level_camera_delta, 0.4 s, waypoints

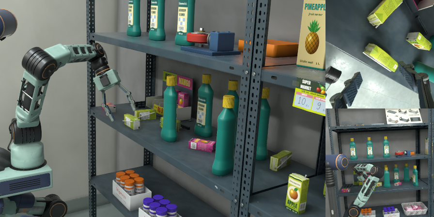R -154 465 1686, 46 86 -21, 88 -48 -4, 90. Base. Camera 532, 1 25 97, 100 -3 0

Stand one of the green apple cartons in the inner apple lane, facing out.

R505492510473479501485
